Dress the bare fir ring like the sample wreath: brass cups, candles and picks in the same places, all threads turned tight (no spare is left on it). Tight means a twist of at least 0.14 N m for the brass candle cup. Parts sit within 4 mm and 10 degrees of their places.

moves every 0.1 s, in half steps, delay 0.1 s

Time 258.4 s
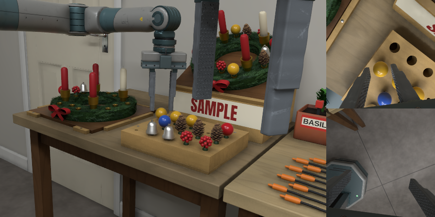C516 R522527340500600500538500408128e476443269 L503573498499600499599501515046e429508540

L498536499
hold
hold
L498502499501500498460
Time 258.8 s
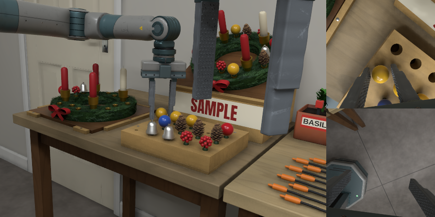C516 R522527340500600500538500408128e476443269 L503579498499600499599501515046e429512540

L497500501501500498460
L497498501500500500463
L497498501500500500500
hold
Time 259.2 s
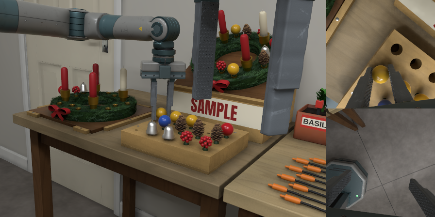C516 R522527340500600500538500408128e476443269 L503579498500600500599500515033e429512540

L498488499
L498476499
L498458499
L497442501
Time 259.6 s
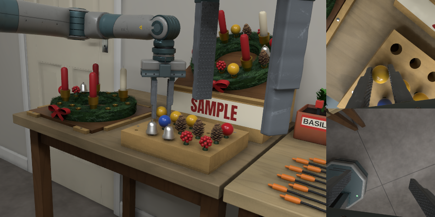C516 R522527340500600500538500408128e476443269 L503576498500600500599500515033e429510540

L497430501
L498424505
L492430532500502500500e490462509
L488442567500506500500e472468518
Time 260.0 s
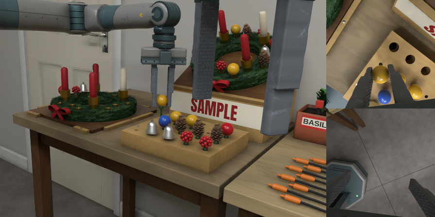C516 R522527340500600500538500408128e476443269 L503567498500600500599500515033e429507540

L479450605500514500500e451468531
L475454629500520500500
L469452642500524500500
L463450646500526500500
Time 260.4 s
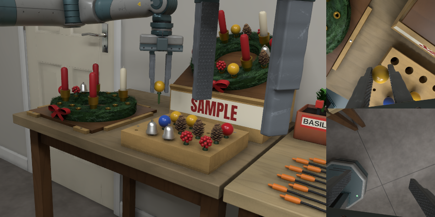C516 R522527340500600500538500408128e476443269 L500558515500600499600500507033e421501545

L456448647500528500500
L448448645502530501500
L439450641502530501500
L430450637502530501500
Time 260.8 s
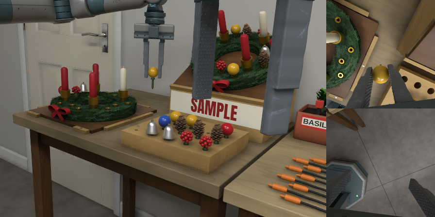C516 R522527340500600500538500408128e476443269 L493551538499600499600500491033e410498550

L419452632502530501500
L411456626500530500500
L400474620501530498500
L395496613500528500500
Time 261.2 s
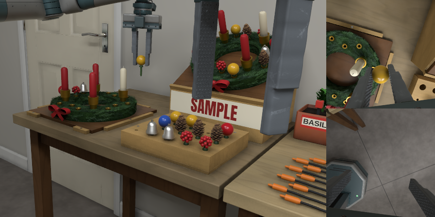C516 R522527340500600500538500408128e476443269 L480544557500600499597500476033e397496553

L393532601502528501500
L394560590502526501500e408522516
L395580582502524501500e405524512
L398584575500520500500
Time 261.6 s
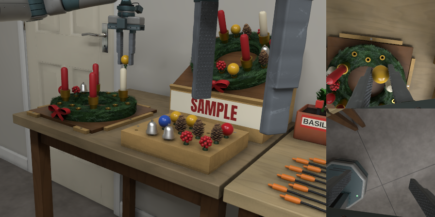C516 R522527340500600500538500408128e476443269 L466550571499600500593500464033e386498556

L410578565500514500500
L424570552500510500500
L447554535
L466540522
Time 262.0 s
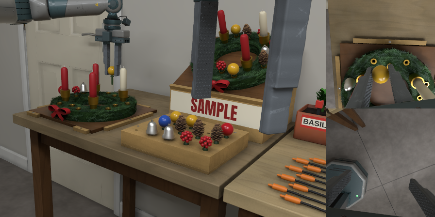C516 R521527340500600500538500408128e476443269 L452563581499600499590500456033e371502556

L483522510
hold
L496502500
hold
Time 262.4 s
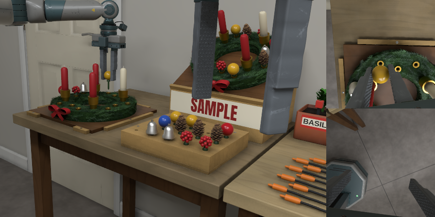C516 R522527340500600500538500408128e476443269 L450566583499600500590500456033e369502556

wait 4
L500496496
hold
hold
hold
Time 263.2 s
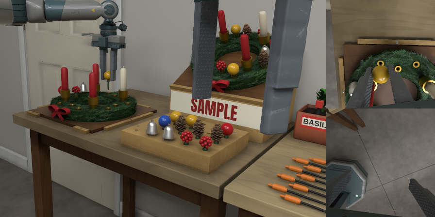C516 R522527340500600500538500408128e476443269 L450566582499600500590500456033e369502556

hold
L498504499
L498514499
L498536499
L498552499
L498560499
